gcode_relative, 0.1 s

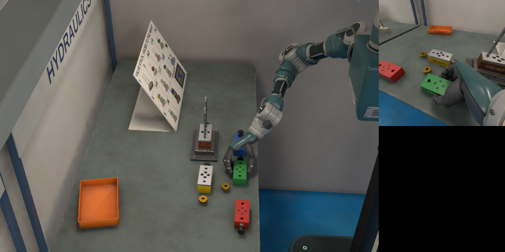R 453 64 28, -3 57 -82, 100 5 0, 48, tips 16 15 124, 21 78 125, 4 77 126, -12 76 121, -27 75 109. Base. Camera 509 1411 1334, 7 -77 -64, -100 -8 -1

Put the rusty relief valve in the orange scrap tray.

G91 G1 X0.0 Y-0.1 Z11.2 A0.0 B0.0 C0.0 S64.9
M100 (index) 0.0 1.1 0.0
M100 (middle) 0.1 1.5 0.0
M100 (ring) 0.0 2.0 0.0
M100 (little) 0.0 3.2 0.0
